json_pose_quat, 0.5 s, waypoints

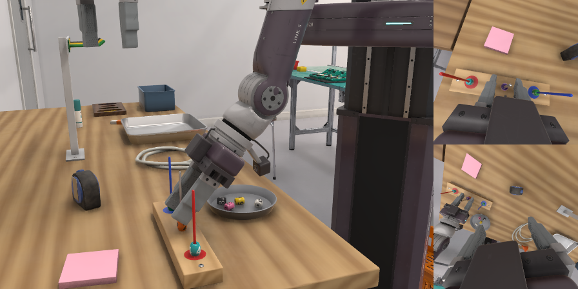R 452 -341 317, 0 0 -100, 0 -100 0, 94. L 499 -150 63, 51 -37 -77, -59 -81 0, 40. Camera 960 262 344, -78 -57 -28, -59 81 -1
{"right": {"position": [0.452, -0.341, 0.317], "rotation": [0.001, -1.000, 0.000, 0.001], "gripper": 0.094}, "left": {"position": [0.499, -0.150, 0.063], "rotation": [0.105, 0.896, -0.290, 0.319], "gripper": 0.040}}

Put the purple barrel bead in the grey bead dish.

{"right": {"rotation": [0.000, -1.000, 0.000, 0.001]}, "left": {"position": [0.499, -0.150, 0.065], "rotation": [0.107, 0.895, -0.289, 0.322], "gripper": 0.000}}
